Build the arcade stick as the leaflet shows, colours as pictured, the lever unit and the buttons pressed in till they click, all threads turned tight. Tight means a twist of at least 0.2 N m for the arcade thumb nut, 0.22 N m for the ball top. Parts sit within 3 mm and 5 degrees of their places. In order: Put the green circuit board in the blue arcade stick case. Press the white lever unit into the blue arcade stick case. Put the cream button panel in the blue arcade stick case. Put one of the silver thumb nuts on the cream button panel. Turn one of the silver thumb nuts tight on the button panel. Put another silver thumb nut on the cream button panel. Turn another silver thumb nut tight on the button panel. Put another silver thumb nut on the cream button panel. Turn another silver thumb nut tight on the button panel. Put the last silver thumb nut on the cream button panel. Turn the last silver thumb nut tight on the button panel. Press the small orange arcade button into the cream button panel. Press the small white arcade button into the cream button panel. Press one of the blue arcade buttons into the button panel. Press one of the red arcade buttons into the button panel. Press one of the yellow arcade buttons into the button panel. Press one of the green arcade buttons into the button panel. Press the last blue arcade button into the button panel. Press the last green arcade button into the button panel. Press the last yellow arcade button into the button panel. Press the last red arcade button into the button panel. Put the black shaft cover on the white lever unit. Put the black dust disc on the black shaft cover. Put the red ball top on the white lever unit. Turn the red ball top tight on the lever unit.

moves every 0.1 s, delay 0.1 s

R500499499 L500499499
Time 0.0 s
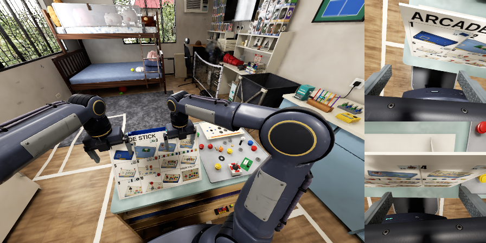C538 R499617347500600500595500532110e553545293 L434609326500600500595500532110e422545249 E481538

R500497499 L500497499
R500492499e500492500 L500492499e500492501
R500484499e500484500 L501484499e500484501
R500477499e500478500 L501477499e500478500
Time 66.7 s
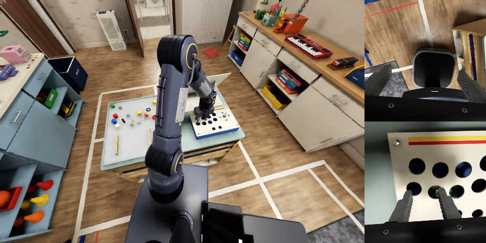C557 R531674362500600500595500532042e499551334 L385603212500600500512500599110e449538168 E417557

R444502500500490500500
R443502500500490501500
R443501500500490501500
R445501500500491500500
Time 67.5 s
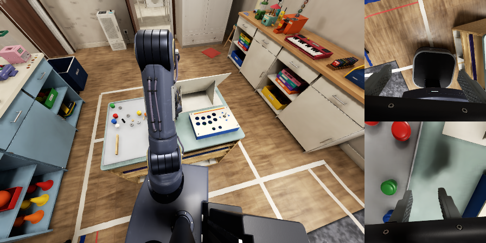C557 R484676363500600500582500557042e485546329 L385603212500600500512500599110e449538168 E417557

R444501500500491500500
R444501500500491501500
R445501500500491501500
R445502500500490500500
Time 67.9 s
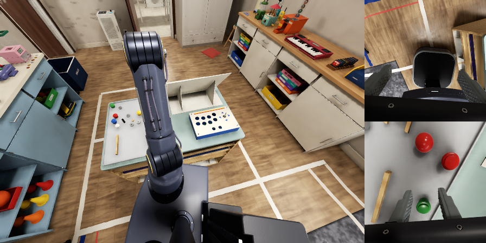C557 R460677364500600500574500568042e477548331 L385603212500600500512500599110e449538168 E417557

R445502500500490500500
R444502500500490501500
R445501500500491501500
R446501500500491501500
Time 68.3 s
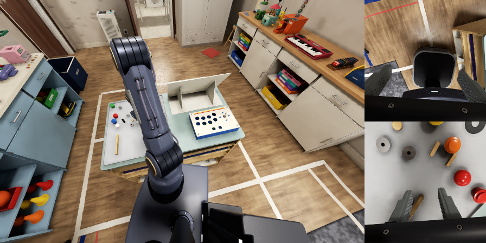C557 R437678364500600500563500577042e467552334 L385603212500600500512500599110e449538168 E417557

R446501500500491500500
R453501500501492500500
R466500500501494501500e485511504
R479500500500496501500
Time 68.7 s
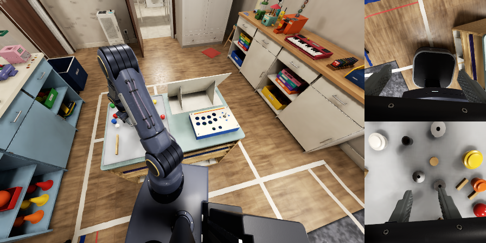C557 R416679364500600500554500584042e455558335 L385603212500600500512500599110e450538168 E417557

R491499500
R497499499
hold
hold
hold
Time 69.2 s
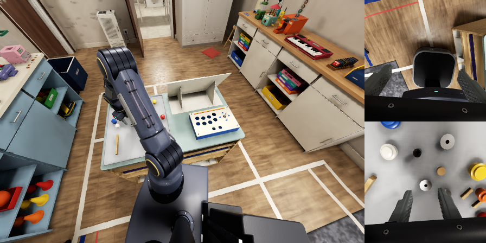C557 R412679364500600500552500586042e453560336 L385603212500600500512500599110e450538168 E417557

hold
hold
R502499500
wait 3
R501505499
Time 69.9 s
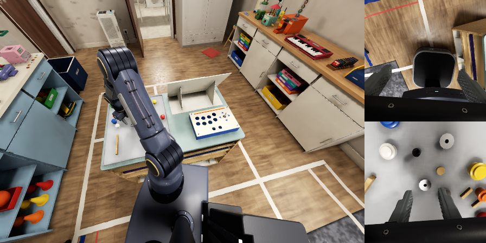C557 R412679364500600500552500586042e454559336 L385603212500600500512500599110e450538168 E417557

R501513499
R502522499
R502526500
R502524499
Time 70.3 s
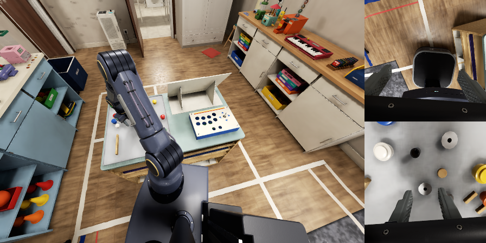C557 R413686364500600500552500586042e451562338 L385603212500600500512500599110e450538168 E417557

R501517499501500500460
R500508499501500500460
R500503499500500500460
hold
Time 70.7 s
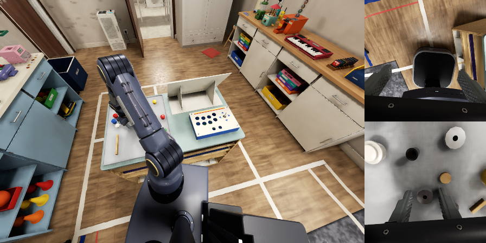C557 R413692364500600500552500586037e448567340 L385603212500600500512500599110e450538168 E417557

R501500500500500500470
hold
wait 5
R501493499
R502486499
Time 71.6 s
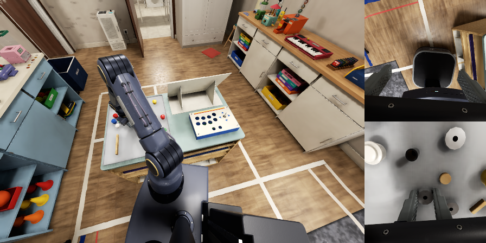C557 R413692364500600500552500586024e448567340 L385603212500600500512500599110e450538168 E417557

R508475498500499500500
R516470496500497500500
R530473493500495500500
R542483490500494500500
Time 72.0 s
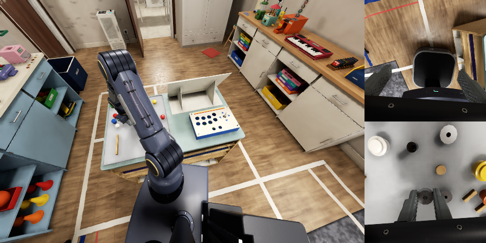C557 R416684364500600500550500587024e453561337 L385603212500600500512500599110e450538168 E417557

R550490489500493500500
R552493489500492500500
R554494488500491500500
R554493488500491500500
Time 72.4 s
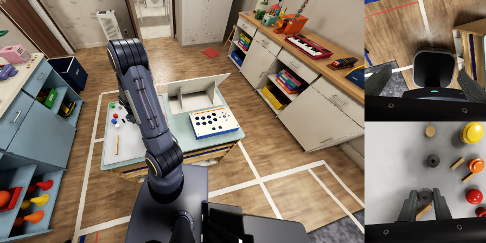C557 R435679360500600500541500591024e466552334 L385603212500600500512500599110e450538168 E417557

R555493488500492499500
R554493488500492499500
R554494488500492500500
R553494488500492500500
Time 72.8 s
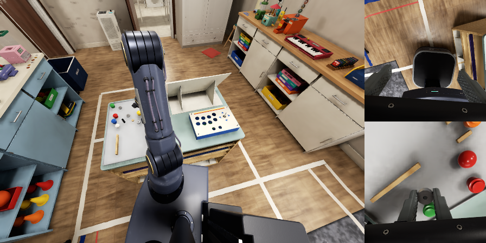C557 R457676355500600501529500596024e478546329 L385603212500600500512500599110e449538168 E417557

R554494488500492499500
R555493488500491499500
R555493488500491500500
R555493488499491500500
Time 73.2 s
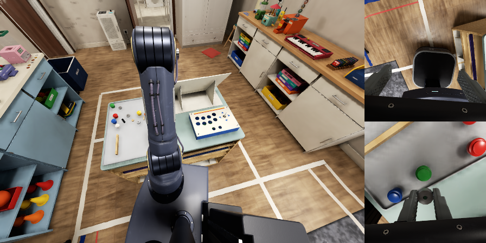C557 R479674350500600501518499598024e487542322 L385603212500600500512500599110e449538168 E417557

R555494489500491499500
R554494489500491499500
R555494488500491500500
R553494489500491500500
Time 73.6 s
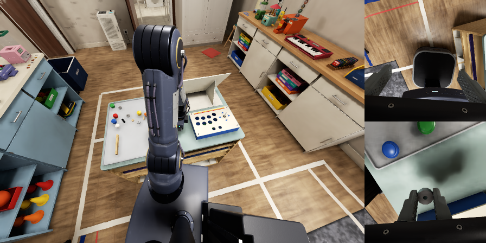C557 R501671346500600500506500600024e490540318 L385603212500600500512500599110e449538168 E417557

R551495489500491499500
R546495490500492499500
R535496492500494500500
R522497495500496500500
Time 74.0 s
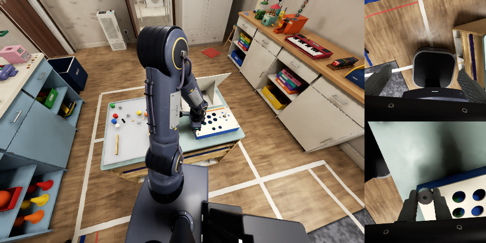C557 R522669341500600500495500600024e492541320 L385603212500600500512500599110e449538168 E417557

R511499497
hold
hold
hold
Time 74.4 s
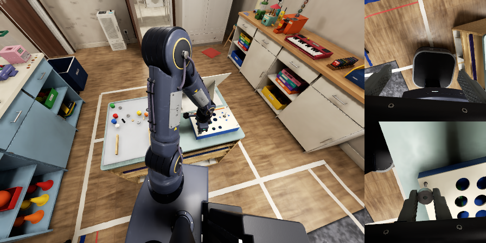C557 R528669340500600500491500600024e493542322 L385603212500600500512500599110e449538168 E417557

hold
hold
R499500500
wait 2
R500499499
hold
R501500499
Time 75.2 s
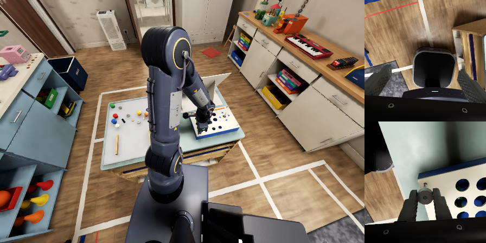C557 R527669340500600500491500600024e493542321 L385603212500600500512500599110e449538168 E417557

R501506499
R502512499
R501514499
R501512499
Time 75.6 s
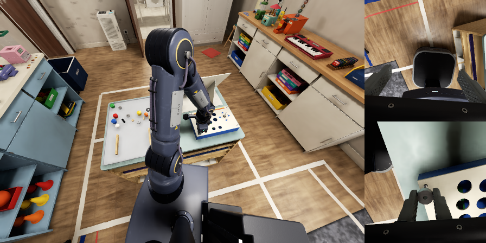C557 R528672340500600500491500600024e494544324 L385603212500600500512500599110e449538168 E417557

R501511499
R501511499
R500511500
R500509500
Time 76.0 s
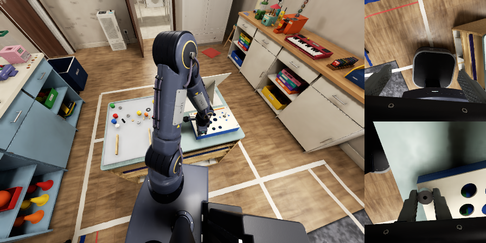C557 R528677340500600500491500600024e497547328 L385603212500600500512500599110e449538168 E417557

R501505499
hold
hold
hold
R500501499500508500500
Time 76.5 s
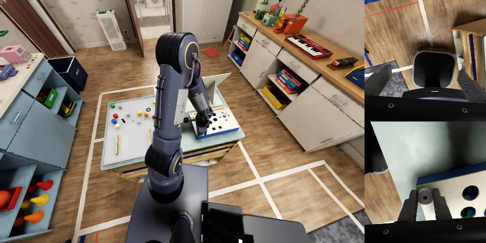C557 R528679340500600500491500600024e499548330 L385603212500600500512500599110e449538168 E417557

R500501500500518500500
R500501500500534500500
R500500500500547500500
R500500500500556500500
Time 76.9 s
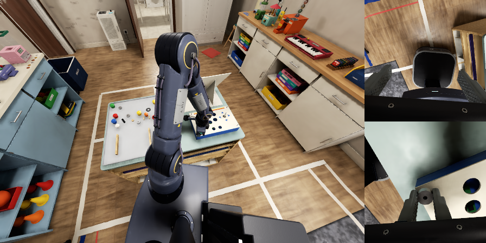C557 R528679340500600500516500599023e498548331 L385603212500600500512500599110e449538168 E417557

R500500500500558500500
R500500500500558500500
R500500500500557500500
R500500500500556501500
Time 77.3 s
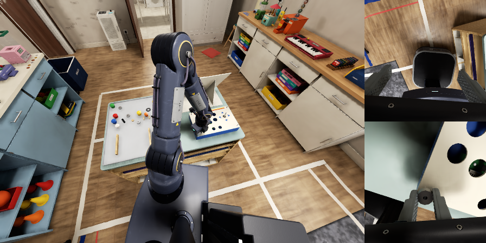C557 R528679340500600500583500556023e495549333 L385603212500600500512500599110e449538168 E417557

R500500500500556501500
R500500500500557500500
R500500500500556500500
R500500500501558500500
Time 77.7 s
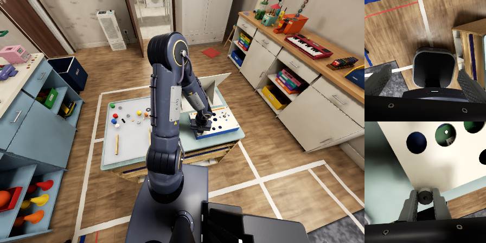C557 R528679340500600500598500480023e492551335 L385603212500600500512500599110e449538168 E417557

R500500500501557500500
R500500500500557500500
R500500500500557500500e494504505
R500500500501557500500
